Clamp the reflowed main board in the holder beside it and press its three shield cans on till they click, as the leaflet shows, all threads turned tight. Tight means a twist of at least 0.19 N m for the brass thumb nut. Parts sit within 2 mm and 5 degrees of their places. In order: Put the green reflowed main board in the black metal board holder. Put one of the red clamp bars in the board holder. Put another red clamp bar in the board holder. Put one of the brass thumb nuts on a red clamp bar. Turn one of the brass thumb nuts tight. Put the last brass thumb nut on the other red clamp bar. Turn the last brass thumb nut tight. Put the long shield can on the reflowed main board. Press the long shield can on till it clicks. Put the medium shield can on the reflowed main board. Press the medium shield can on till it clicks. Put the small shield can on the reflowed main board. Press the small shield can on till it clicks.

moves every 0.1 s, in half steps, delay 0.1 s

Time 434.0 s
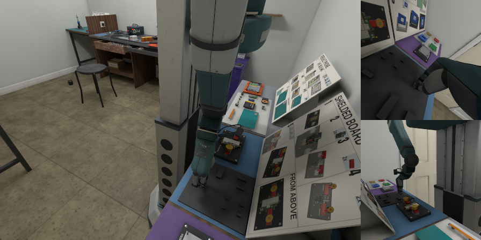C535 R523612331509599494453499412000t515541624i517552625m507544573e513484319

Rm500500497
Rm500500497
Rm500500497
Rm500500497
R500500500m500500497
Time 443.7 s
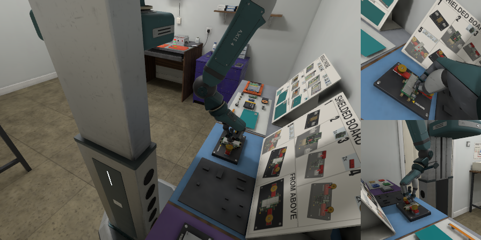C535 R554604374508599511588498452000t515541624i517552626m507544565e548469370

R500506500
R500506500
R500504500
hold
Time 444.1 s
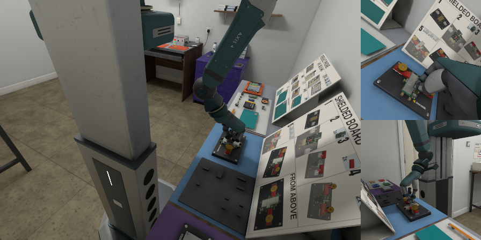C535 R554606374508599511588498452000t515541624i517552626m507544565e548470370

R502502499
hold
hold
hold
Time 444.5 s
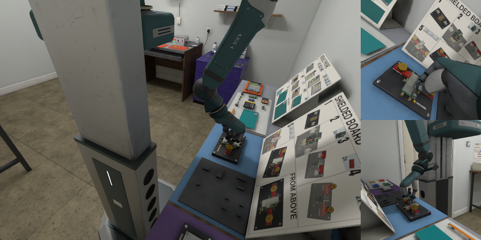C535 R554606374508599511588498452000t515541624i517552625m507544565e548470370

hold
hold
R500502500
hold
R500500500t501504499i501495499
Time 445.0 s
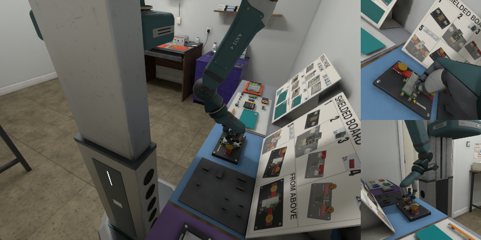C535 R554606374508599511588498452000t515541624i517552625m507544565e548471370

Rt501503499i501496499m500500501
Rm500500502
hold
Rm500500502
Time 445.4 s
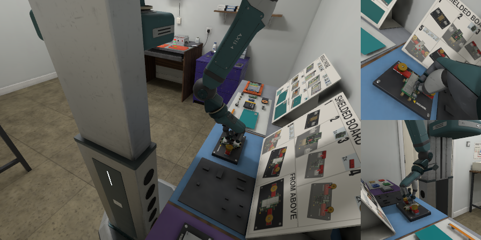C535 R554606374508599511588498452000t515540624i517551625m507544567e548470370

Rt500504499i500498500m500500502
Rm500500503
Rt500506498i500497499
R498496501m500500501
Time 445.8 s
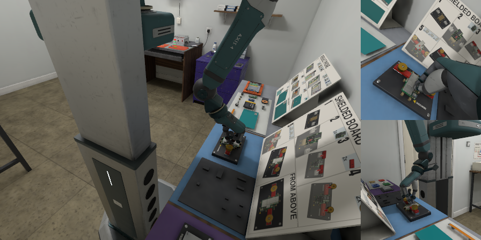C535 R554606374508599511588498452000t515540624i517552626m507544569e548471370

R498492501i501496499m500500499
R498490501
R500488500t500504499
R500488500
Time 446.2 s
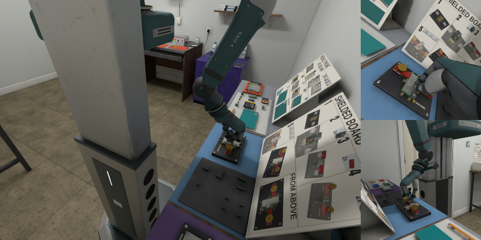C535 R554604374508599511588498452000t515541624i517552626m507544569e548469370

R499490498t501504499i501497499
R498490497
R499490496500502500500
R500492497t500502499i500499500
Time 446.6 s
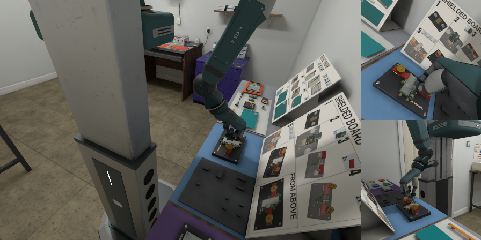C535 R554602373508599511587498452000t515540624i518551625m507544569e547466370

Ri499500500m500500501
R498500501m500500502
Rt500504498i500498499m500500501
hold
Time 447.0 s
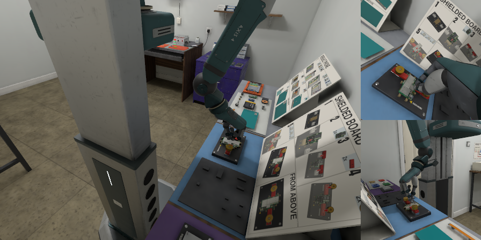C535 R554602373508599511587498451000t515540624i517552626m507544570e547466370

Rm500500499
Rt501502499i500502500
Rt516510497i499519503m499499508
Rt536522488i500551499m498513540
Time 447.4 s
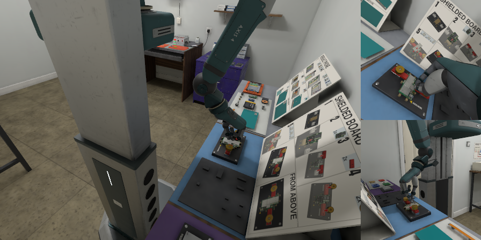C535 R554602373508599511587498451000t515541623i517554626m507544569e547466370

Rt544535475i505576481m497560555
Rt532543463i508569471m498604526
Rt509542460i509541475m500591498
Rt495529473m501550481
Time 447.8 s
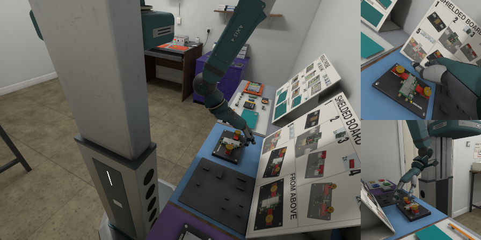C535 R554602373508599511587498451031t564581595i522633608m503620624e547466370

Rt493515486i503503497m501515489
Rt495502501i497488511m500494504
Rt497485509i491457526m499446518
Rt489469513i491426525m500406495
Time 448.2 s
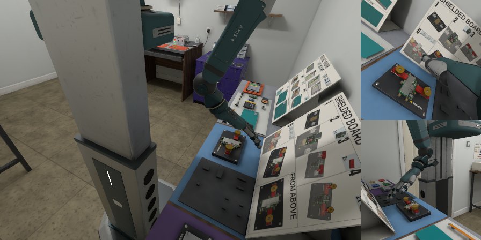C535 R554602373508599511587498451022t556601577i524634607m504642612e547466370

Rt477456506i495427513m502411463
Rt471457496i500448500m503450454
Rt478472494i501476496
Rt486484497m500497491
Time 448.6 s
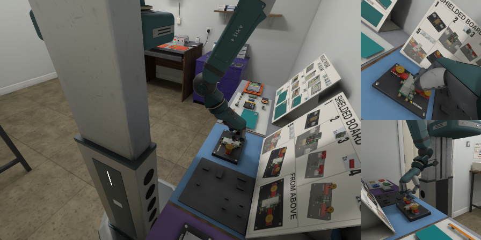C535 R554602373508599511587498451000t528550583i517553626m506544581e547466370

Rt494494498i500496499m500499494
Rt497497498m500500495
R500502500498498497500i500498499
R498504501495496494500
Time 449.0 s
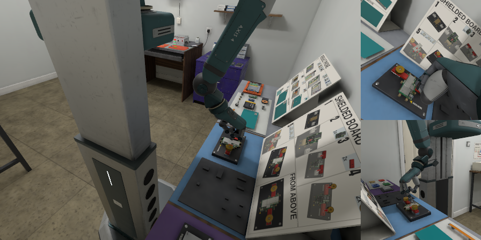C535 R554602373508599511587498451000t522545581i517549625m506543575e547466370

R495506504493494490500
R494506505490492490500i500499500
R494506505489492489500i500498500
R495506504490494487500i500499500
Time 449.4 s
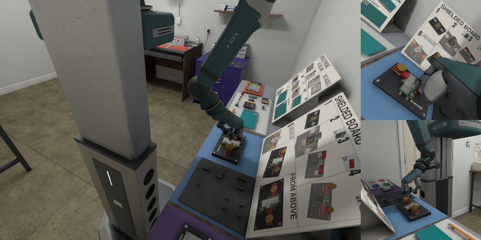C535 R553603374515599504589488457000t521544580i517547624m506543575e548472370

R495508504490494487500i500501500
R495508504490494487500
R495506504491496489500
R497504502494498492500
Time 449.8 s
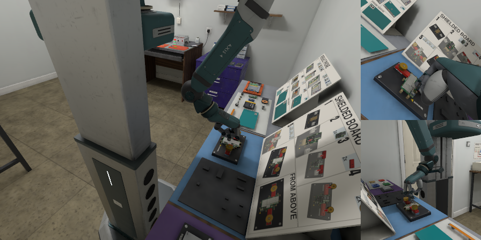C535 R552604374524597499590478462000t521544580i518546624m506543575e549480371

R497504502495498494500i500502501
hold
R498502501
hold
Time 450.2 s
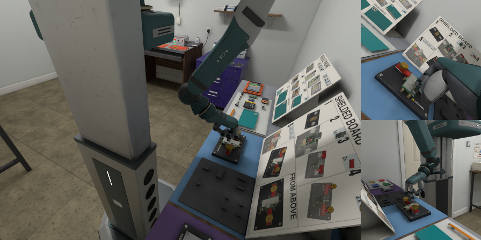C535 R552605375526596497589474463000t521544580i518548625m506543575e549482371

hold
Ri500502501
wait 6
Ri500502501
hold
hold
R494498505i500502501
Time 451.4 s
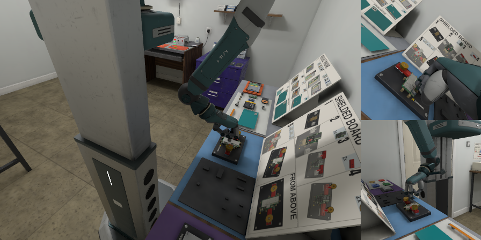C535 R552605375526596497589474463000t521544580i518550625m506543575e549482371

R486494508
R479496511501498502500i501502501
R474498512502498506500
R470502513504500509500
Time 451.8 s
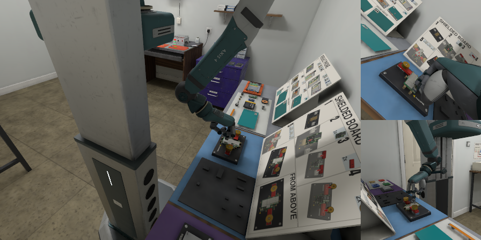C535 R548604377525597498590476464000t521544580i519552626m506543575e549483372

R471502512504500509500i501502501
R476502511503498508500
R480502510502498506500i501502500
R485502507502500506500
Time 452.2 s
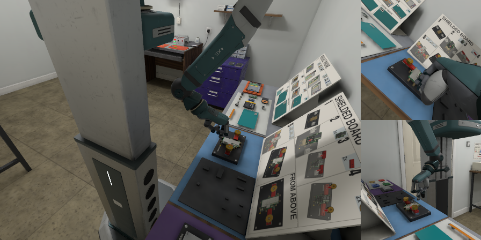C535 R543604379520598500591482463000t521544580i520553626m506543575e549483372

R491500504i500502501
R495500504i500502501
R498500501
Ri500502500
